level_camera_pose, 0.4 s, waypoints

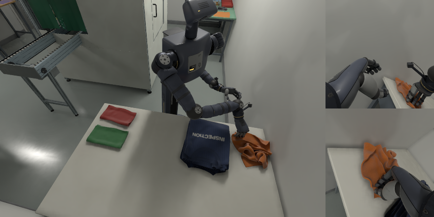R 523 929 577, 1 100 -2, 37 -2 -93, 2, tips 15 36 125, 21 52 126, 3 52 126, -13 47 122, -28 49 109. L 544 856 845, 12 17 -98, -95 31 -7, 60, tips 15 -9 125, 21 -84 125, 4 -84 125, -13 -84 122, -28 -87 109. Base. Camera 1767, -1 75 66, 100 1 0
R631732394501600498537498407002t500500500i500500500m500500500r500500500l500500500 L636714461512517402405531493060t500500500i500500500m500500500r500500500l500500500 B500500500

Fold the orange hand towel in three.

R631729394501600498538498407000t504537481i499478490m501489494 Ll500501500
